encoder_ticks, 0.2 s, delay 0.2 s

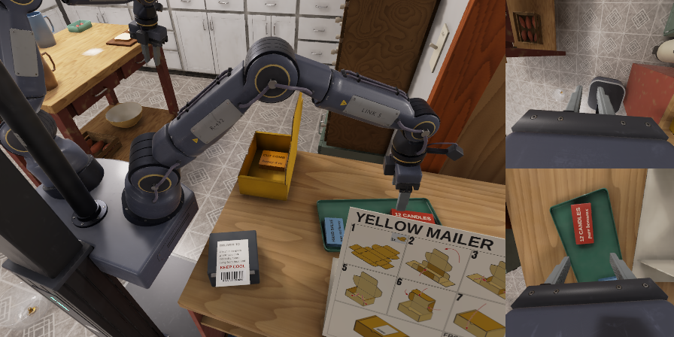R joints 58 34 -16 60 1 60 12, 265 -754 132, 2 -14 -99, -99 -14 0, 75. L joints -47 35 -28 78 -15 81 28, 487 90 287, 4 21 -98, 5 -98 -21, 28. Torso joints 572. Base. Camera -308 -606 710, 66 29 -70, 35 -93 -5
2706,2438,1862,2727,2061,2734,2187,75,1518,2449,1727,2933,1876,2965,2363,28,572,0,0,2048

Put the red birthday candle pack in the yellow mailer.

2745,2580,1874,2504,2083,2799,2183,75,1518,2448,1727,2934,1875,2965,2363,28,572,0,0,2048
